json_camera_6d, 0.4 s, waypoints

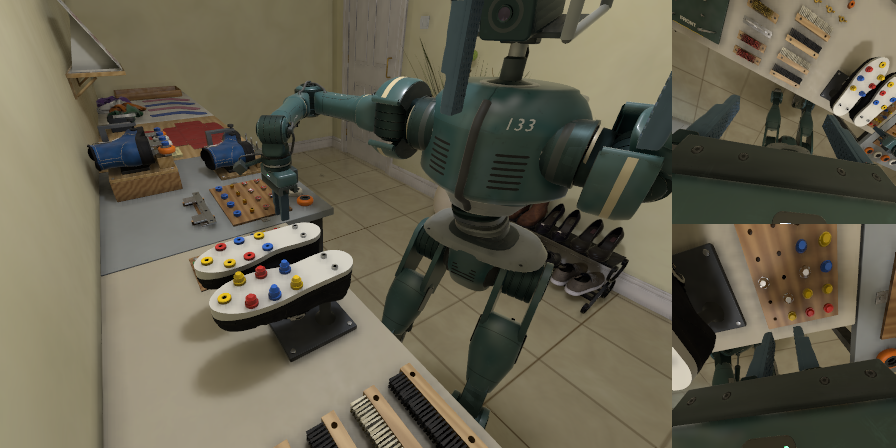R -137 -28 824, 0 86 51, -53 -43 73, 26. L 136 -77 217, -1 86 52, -74 -35 58, 110. Base. Camera 527, 1 -86 -52
{"right": {"position": [-0.137, -0.028, 0.824], "rotation": [-0.849, 0.272, -0.453, -0.529, -0.433, 0.730], "gripper": 0.026}, "left": {"position": [0.136, -0.077, 0.217], "rotation": [-0.676, 0.378, -0.633, -0.737, -0.354, 0.575], "gripper": 0.110}, "base": [0.000, 0.000, 0.000]}

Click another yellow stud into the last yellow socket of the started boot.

{"right": {"position": [-0.137, 0.030, 0.879], "rotation": [-0.849, 0.271, -0.454, -0.529, -0.434, 0.730], "gripper": 0.026}, "left": {"position": [0.136, -0.076, 0.217], "rotation": [-0.676, 0.378, -0.633, -0.737, -0.354, 0.576], "gripper": 0.110}, "base": [0.000, 0.000, 0.000]}
